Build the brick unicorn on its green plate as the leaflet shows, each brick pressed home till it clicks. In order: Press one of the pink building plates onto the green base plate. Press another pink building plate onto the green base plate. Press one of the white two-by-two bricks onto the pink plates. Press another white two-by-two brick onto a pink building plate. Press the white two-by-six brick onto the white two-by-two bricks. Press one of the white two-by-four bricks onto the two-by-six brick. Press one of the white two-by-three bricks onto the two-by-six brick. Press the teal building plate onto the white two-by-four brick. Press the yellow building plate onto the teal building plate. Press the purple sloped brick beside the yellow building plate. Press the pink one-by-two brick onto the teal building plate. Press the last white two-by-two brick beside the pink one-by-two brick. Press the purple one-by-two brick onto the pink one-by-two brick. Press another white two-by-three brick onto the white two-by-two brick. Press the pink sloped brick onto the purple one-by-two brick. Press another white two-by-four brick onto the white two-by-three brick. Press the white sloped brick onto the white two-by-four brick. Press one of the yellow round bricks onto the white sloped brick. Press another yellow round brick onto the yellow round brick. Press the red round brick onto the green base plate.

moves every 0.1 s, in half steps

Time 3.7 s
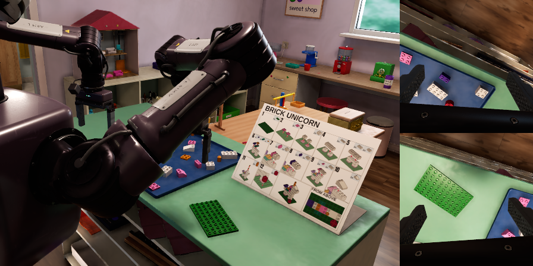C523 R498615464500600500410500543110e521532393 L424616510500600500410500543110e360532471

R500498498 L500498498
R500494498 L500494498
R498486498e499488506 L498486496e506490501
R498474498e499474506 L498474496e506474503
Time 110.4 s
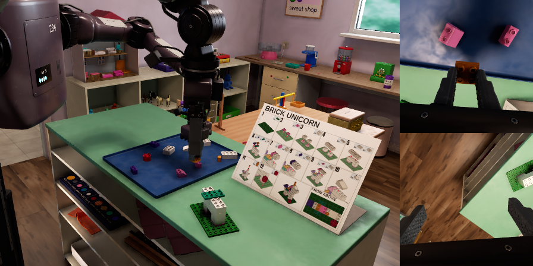C523 R504576405500600500504500600110e449493355 L505648528500600500569500572024e449545563

L523484394500520500500e560500446
L523486394500520500500e563500438
L525488394500520500500e562502430
L523490394500520500500
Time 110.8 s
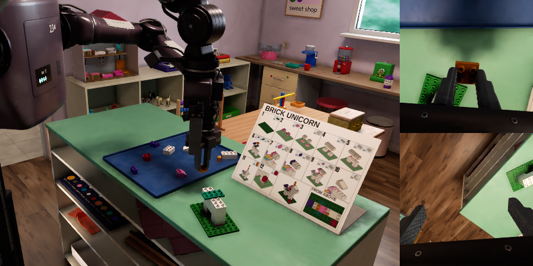C523 R504576405500600500504500600110e449493355 L512644502500600500581500559024e461545550

L523494394500520498500
L521496397500522498500
L520496403500522500500
L519496411500520500500
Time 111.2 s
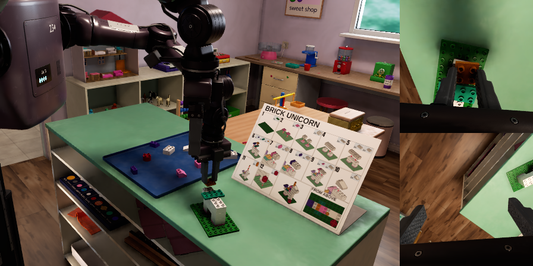C523 R504576404500600500504500600110e449493355 L517644480500600500589500545024e471546534

L513496430500520500500
L510496452500518498500
L503498477500512498500
hold
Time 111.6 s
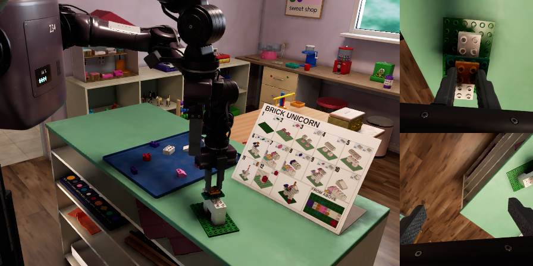C523 R504576404500600500504500600110e449493355 L519644471500600501594500535024e475547523

hold
hold
hold
L498498500
L498498502
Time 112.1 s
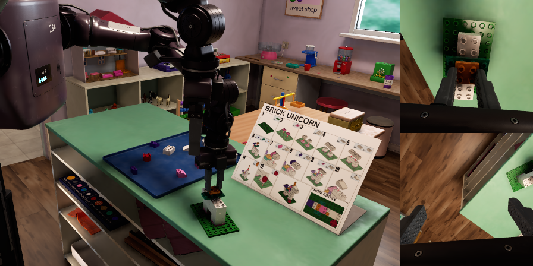C523 R504576404500600500504500600110e449493355 L519644471500600500594500535024e475547524

hold
hold
hold
L498502502
L498504500
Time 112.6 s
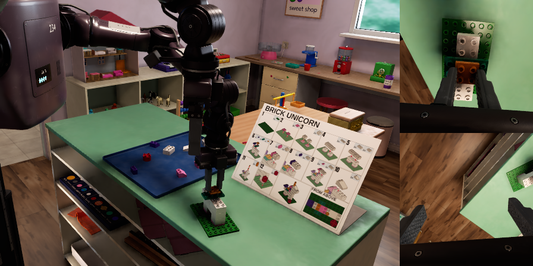C523 R504576404500600500504500600110e449493355 L519644471500600500594500535024e475547524

L496504500
L496502500
L496502502500498500500
hold
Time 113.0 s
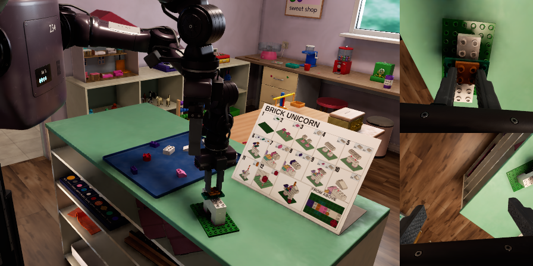C523 R504576404500600500504500600110e449493355 L519645471500600500593500536024e475547523

L498498500
hold
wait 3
L496504500e503498492
L496512500500502500500
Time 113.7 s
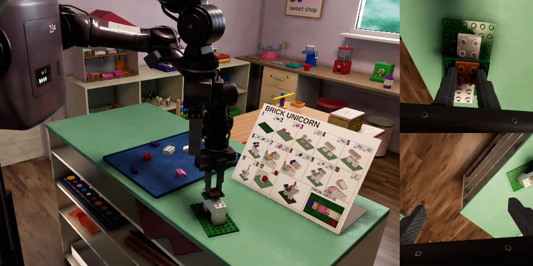C523 R504576404500600500504500600110e449493355 L519646471500600501593500536024e475547523

L496516500
L498522500
L498520500
hold
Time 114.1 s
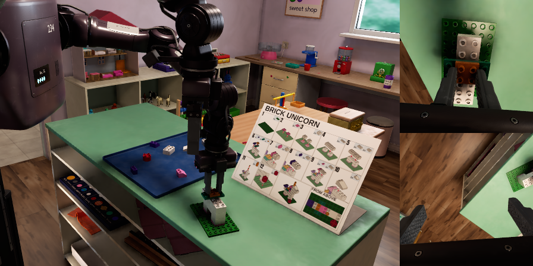C523 R504576405500600500504500600110e449493355 L519646471500600500594500535024e475548522

L498512500
L496504500
L496502500
hold
